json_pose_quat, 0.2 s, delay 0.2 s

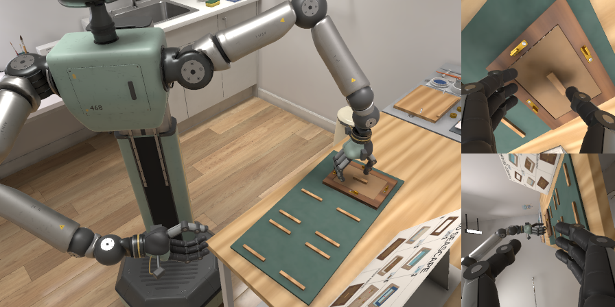R 437 237 139, -17 98 -10, 0 -11 -99, 49, tips 0 -34 145, 23 33 147, 0 33 147, -23 33 147. L 142 734 66, -4 -1 -100, -4 100 0, 69, tips 0 50 145, 23 -37 146, 0 -37 147, -23 -37 147. Base. Camera 1032 339 904, -78 -1 -63, 3 100 -6
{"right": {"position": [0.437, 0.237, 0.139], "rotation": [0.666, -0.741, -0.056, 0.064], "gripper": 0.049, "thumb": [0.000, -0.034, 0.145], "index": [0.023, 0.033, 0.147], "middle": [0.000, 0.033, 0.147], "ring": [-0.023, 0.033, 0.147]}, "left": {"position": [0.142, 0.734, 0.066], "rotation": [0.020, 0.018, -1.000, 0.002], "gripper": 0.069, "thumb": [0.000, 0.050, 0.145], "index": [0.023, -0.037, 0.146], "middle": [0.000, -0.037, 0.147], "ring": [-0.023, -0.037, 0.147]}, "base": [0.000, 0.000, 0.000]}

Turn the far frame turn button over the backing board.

{"right": {"gripper": 0.050}, "left": {"position": [0.155, 0.733, 0.066], "rotation": [0.004, -0.198, -0.980, -0.014], "gripper": 0.038, "thumb": [0.000, 0.034, 0.145], "index": [0.023, -0.018, 0.147], "middle": [0.000, -0.018, 0.147], "ring": [-0.023, -0.019, 0.147]}}
